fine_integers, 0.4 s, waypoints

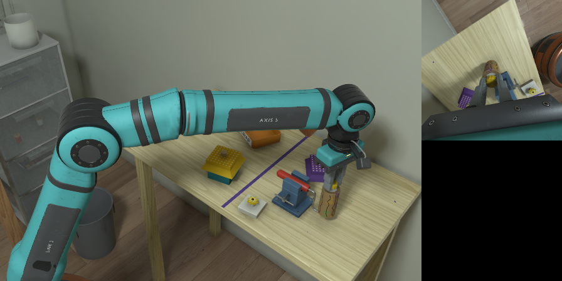R 804 -311 142, 0 0 -100, -100 2 0, 22. Camera 120 -799 902, 43 65 -62, 83 -56 -1
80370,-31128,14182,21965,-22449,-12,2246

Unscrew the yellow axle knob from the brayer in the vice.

80313,-31112,14414,29427,-10984,-25,1501
